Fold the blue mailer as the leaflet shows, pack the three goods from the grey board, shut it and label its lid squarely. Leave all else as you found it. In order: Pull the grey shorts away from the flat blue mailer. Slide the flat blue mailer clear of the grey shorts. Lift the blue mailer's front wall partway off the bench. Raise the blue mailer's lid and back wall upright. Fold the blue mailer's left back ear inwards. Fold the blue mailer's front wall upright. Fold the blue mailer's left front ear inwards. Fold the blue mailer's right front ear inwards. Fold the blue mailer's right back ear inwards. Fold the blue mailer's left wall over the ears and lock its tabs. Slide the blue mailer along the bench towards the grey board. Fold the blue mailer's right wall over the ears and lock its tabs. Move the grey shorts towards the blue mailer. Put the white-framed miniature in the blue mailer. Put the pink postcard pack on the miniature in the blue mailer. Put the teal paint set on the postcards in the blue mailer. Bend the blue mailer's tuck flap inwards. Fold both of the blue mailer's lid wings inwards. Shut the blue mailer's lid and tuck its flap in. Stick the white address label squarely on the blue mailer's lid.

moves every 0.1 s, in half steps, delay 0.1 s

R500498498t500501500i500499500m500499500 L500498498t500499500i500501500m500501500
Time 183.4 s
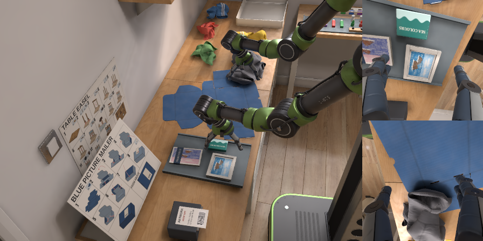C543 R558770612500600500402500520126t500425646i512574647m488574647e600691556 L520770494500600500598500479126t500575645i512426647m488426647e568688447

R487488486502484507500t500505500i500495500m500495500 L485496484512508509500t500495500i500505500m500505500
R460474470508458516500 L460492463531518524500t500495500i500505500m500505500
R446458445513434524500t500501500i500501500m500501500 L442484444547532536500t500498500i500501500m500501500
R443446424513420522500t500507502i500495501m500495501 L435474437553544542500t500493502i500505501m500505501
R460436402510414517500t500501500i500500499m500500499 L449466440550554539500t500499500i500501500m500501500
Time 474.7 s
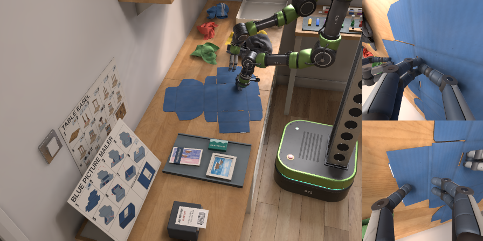C543 R548786660478593471500470405041t500467648i512526646m488525646e642702667 L554792626488577563482561423000t500499643i512492645m488495647e640714571

R552414488480496507500t500505498
R548424489482496506500t500506498
R532450494
Rt500503499
hold
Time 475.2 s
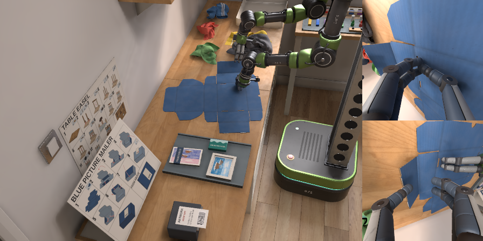C543 R556771658475589461504460408037t500472646i512526646m488525646e656708669 L554792626488577563482561423000t500499643i512492645m488495647e640713571

Rt500501500
hold
R494504499
R466518498498500501500
R439536495497498503500
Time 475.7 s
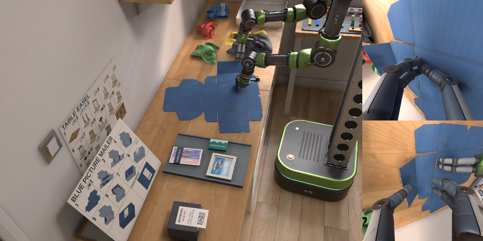C543 R556770658475588460504460409035t500473646i512526646m488525646e656709670 L554792626488577563482561423000t500499643i512492645m488495647e640713571

R441554506493498504500
R465568518491498504500
R490572524487498503500
R501570523489498503500
R505560514491498502500
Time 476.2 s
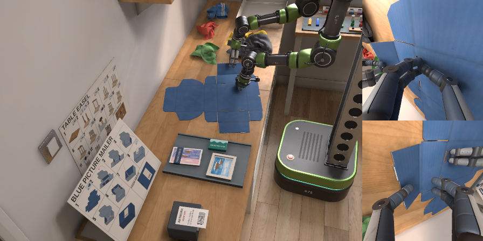C543 R548782660474585454506454411035t500474646i512526646m488525646e647705671 L554792626488577563482561423000t500499643i512492645m488495647e640713571

R507548504
R506530499
Rt500499500
hold
R505510497t500496501
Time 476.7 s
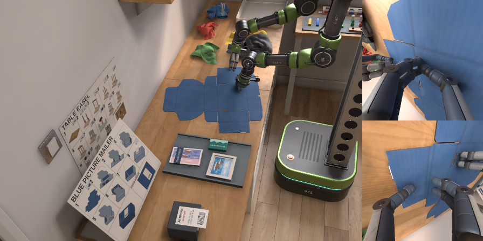C543 R548788661474584452507452412032t500477644i512526646m488525646e645704672 L554792626488577563482561423000t500499643i512492645m488495647e640713571

Rt500495501
Rt500494502
Rt500493502 L506502501t500507503i500499502m500500499
Rt500492502 L506476501t500530508i500477506m500475505
Rt500492503 L499452498500500498500t500556507i500455504m500454504
Rt500491503 L486432488505500497500t500560504i500449500m500448501
Rt500489503 L469430476508502494500t500560496i500463497m500464497
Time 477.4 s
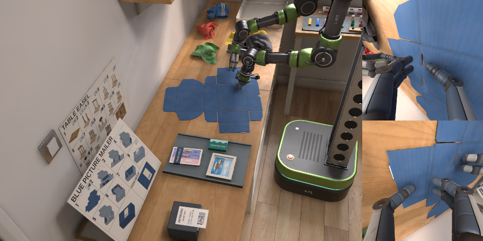C543 R548788661474584452507452412031t500477644i512526646m488525646e645704672 L554787627488576563482561423042t500522649i512462651m488464653e641714571

Rt500489503 L451432465513502489500t500551489i500478495m500476494
Rt500488503 L436432457517502488500t500542486i500490497
L429428456520502486500t500518492
Rt500487503 L427428455520504486500t500495503
Rt500486503 L426426457520504486500t500485507
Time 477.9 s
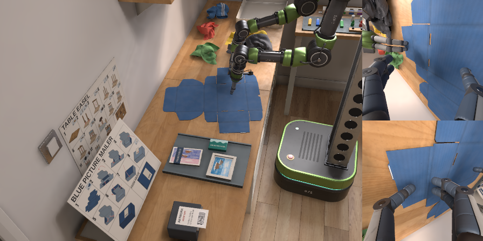C543 R548788661474584452507452412032t500477645i512526646m488525646e645704672 L543773620494570571486570430126t500585639i512433647m488433647e634713572

L439440464517504490500t500487506
Rt500486503 L463460476
Rt500485503 Lt500497501
L497494497
Rt500484503
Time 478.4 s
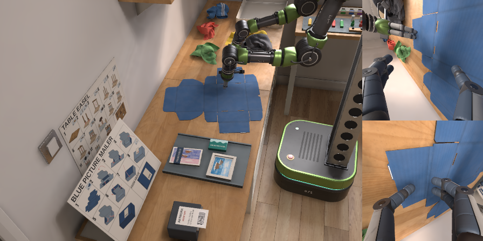C543 R548788661474584452507453412033t500476645i512526646m488525646e645704672 L534763614499564577489576436121t500570646i512432647m488432647e622711572

Rt500484503
Rt500483503
hold
L500502502
Rt500482502 L499502504
L499502504500500498500
hold
L500500502
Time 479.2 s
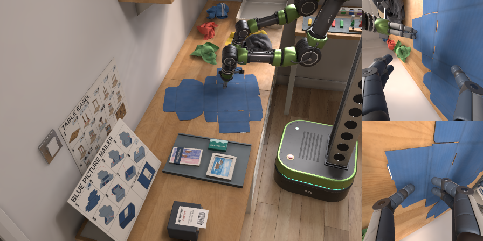C543 R548788661474584452507452412034t500475645i512526646m488525646e645704672 L534764615499564577489576436120t500570646i512432647m488432647e622711572

Rt500482503
Rt500481503
hold
R505514503 L501500504 B500500501
R508514508 L501500511 B500501503
R511514515498502500500 L504500517500502500500 B500502505
R515514522498504500500t500480502 L504500524500504500500 B501503507
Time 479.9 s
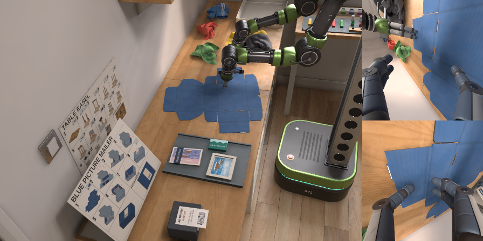C543 R548788661474584452507452412034t500474645i512526646m488525646e645704672 L534764615500564577489576436120t500570646i512432647m488432647e621711572

R518514527 L505500530 B501504509
R520514534498506500500 L507500539500506500500 B501505511
R523514541498506500500 L507500547500506500500 B501506513
R526514546498508500500t500481503 L509500554500508500500 B502506516
R528516552498508500500 L510500558500508500500 B502507517
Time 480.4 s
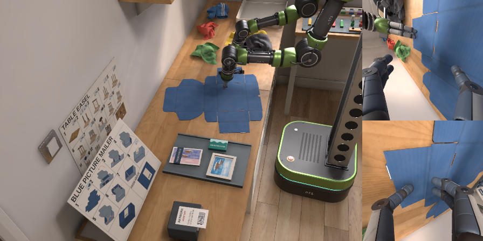C543 R548788660474584452507452412036t500473645i512526646m488525646e646706670 L534764614499564577490576436120t500570646i512432647m488432647e621711570

R529516557498508500500 L513500565500510500500 B502508519
R532516562498508500500 L514500569500510500500 B501509520
R534516564498510500500t500482503 L515500574500512500500 B502509521
R535516568498510500500 L514500578500512500500 B502509522
R538516571496512499500 L515500582500512500500 B502509524
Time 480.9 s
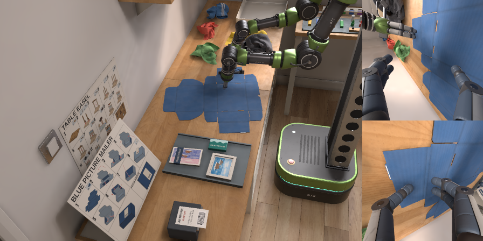C543 R548788660474584453508453412036t500472646i512526646m488525646e646708667 L534764614499564577490576436120t500570646i512432647m488432647e620710565

R537518575496512499500t500484502 L514500586500512500500 B502510525
R539518578496512501500 L515500588500512500500 B502511525
R540518578498512501500 L517502589502514500500 B502511525
R540516578498512501500t500485502 L517502589502514500500 B502510525
R541516576496512499500 L517500589502514500500 B502510525
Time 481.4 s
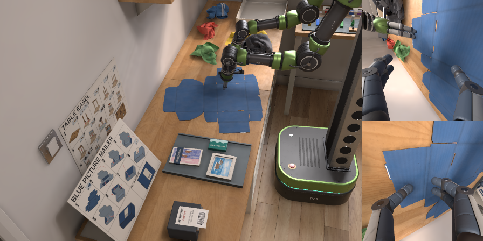C543 R548788660474584453507453412036t500472646i512526646m488525646e646711663 L534764613499564577490576436120t500570646i512432647m488432647e619709560

R540516578496512499500 L517500589500512500500 B502510525
R541516576496512499500 L515500588500512500500 B502510524
R539516574498512501500t500486502 L516500586500512500500 B502510524
R539516574498510501500 L514498584500512500500 B502510523
R538516571498510500500t500486503 L516500578500512500500 B502509522
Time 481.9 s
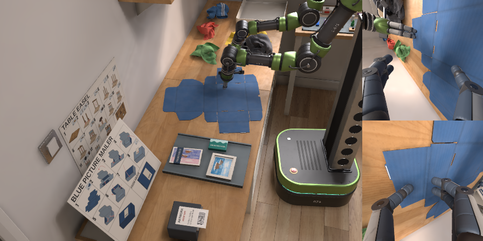C543 R548788660474584453507453412036t500472646i512526646m488525646e646712657 L534764614499564577489576436120t500570646i512432647m488432647e618707555

R535516566496510499500 L514498576500510500500 B502509521
R534516562496510499500 L515500572500510500500 B502508519
R531514557496510499500 L514500567500510500500 B501508518
R530514553498508500500 L512500561500510500500 B501507516
R527514548498508500500 L511500554500508500500 B501506515
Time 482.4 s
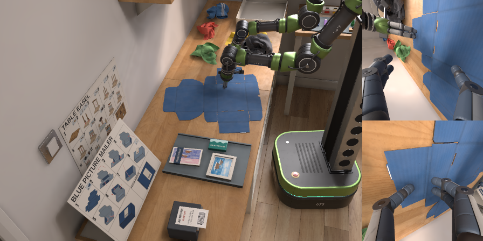C543 R548788661474584453507453412035t500474646i512526646m488525646e645713652 L534764614499564577489576436120t500570646i512432647m488432647e616705552

R527514542498506500500 L509500548500506500500 B501505513
R524514537 L506500541500506500500 B501504511
R519514530499504498500 L508498535 B501504508
R517514523499504498500t500483502 L505500528500504500500 B501503506
R515514516 L503498519 B500502504
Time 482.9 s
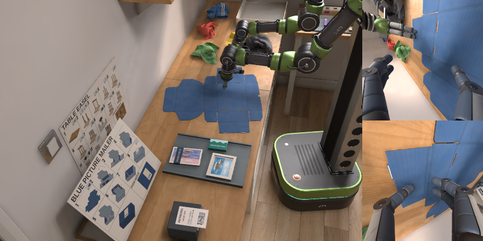C543 R548788661474584452508453412033t500475646i512526646m488525646e644713648 L534764615500564577489576436120t500570646i512432647m488432647e615704551

Rt500481502 L503500513
hold
Rt500480502
R510512502
Rt500479502
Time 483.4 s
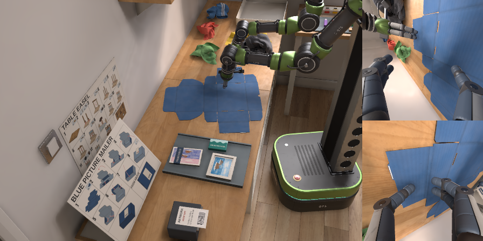C543 R548788661473584452507453412033t500476645i512526646m488525646e644713648 L534764616500564577489576436120t500570646i512432647m488432647e615704551

hold
Rt500479502
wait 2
R501498502500500500500
Rt500479502e500508500 L501498502e500508500
Re502518499 Le500518500
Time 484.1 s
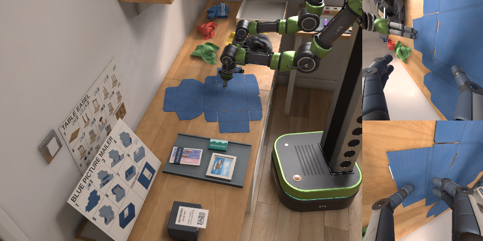C543 R548787662473584453507453412037t500472646i512526646m488525646e645713648 L534764616500564577489576436120t500570646i512432647m488432647e615704551

R502504500e502528499 L502498500e502528499
Rt500486501e502532499 Le502532499
R502508499t500488501 L500500500
Rt500489501e500518500 L500500500e500518500
Rt500490501
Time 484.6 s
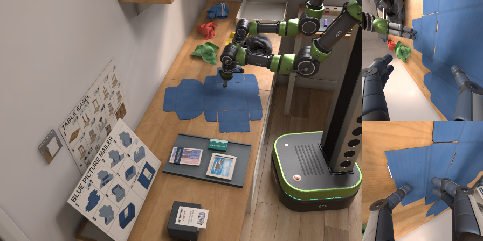C543 R548787662473584453507453412041t500468646i512526646m488525646e646718647 L534764616500564577489576436120t500570646i512432647m488432647e616708551

Rt500491501
Rt500492501
Rt500493501
Rt500494501
Rt500495501
Rt500496501 L500524498
Rt500496501 L499566494500498500500
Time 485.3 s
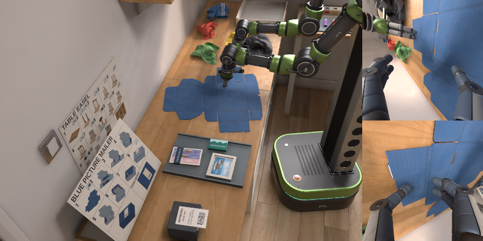C543 R548787662473584453507453412039t500469646i512526646m488525646e646719647 L534764616500564577489576436120t500570646i512432647m488432647e616710551

Rt500497501 L500588492
Rt500498501 L500578492
L501554496
Rt500498501 L501540496
R503494495t500499501 L502530499
